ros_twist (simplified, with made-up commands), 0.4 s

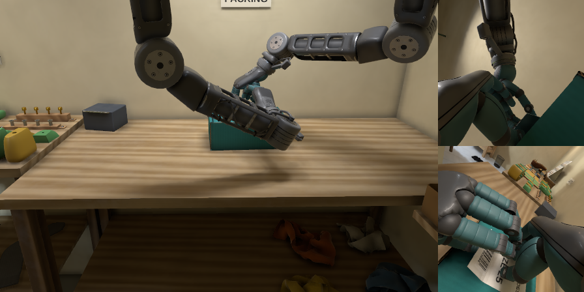R 403 22 107, 5 2 -100, -5 100 2, 20, tips 16 29 125, 21 65 125, 4 64 125, -13 65 121. L 361 7 130, 82 41 -39, -46 8 -88, 44, tips 17 -14 124, 21 -72 125, 5 -72 126, -12 -73 121. Base. Camera -640 119 397, 93 -1 -37, -1 -100 0

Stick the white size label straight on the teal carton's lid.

right_twist: {linear: {x: 0.000, y: 0.000, z: 0.000}, angular: {x: 0.00, y: 0.00, z: 0.00}}
right_gripper: {position: 0.020}
right_thumb: {thumb_x: -0.005, thumb_y: -0.001, thumb_z: -0.002}
right_index: {index_x: 0.000, index_y: 0.000, index_z: 0.000}
right_middle: {middle_x: 0.000, middle_y: 0.000, middle_z: 0.000}
right_ring: {ring_x: 0.000, ring_y: 0.000, ring_z: 0.000}
left_twist: {linear: {x: -0.024, y: 0.000, z: 0.007}, angular: {x: 0.00, y: 0.00, z: 0.00}}
left_gripper: {position: 0.040}
left_thumb: {thumb_x: -0.002, thumb_y: -0.012, thumb_z: 0.002}
left_index: {index_x: 0.000, index_y: 0.000, index_z: 0.000}
left_middle: {middle_x: 0.000, middle_y: 0.000, middle_z: 0.000}
left_ring: {ring_x: 0.000, ring_y: 0.000, ring_z: 0.000}
cmd_vel: {linear: {x: 0.000, y: 0.000}, angular: {z: 0.000}}
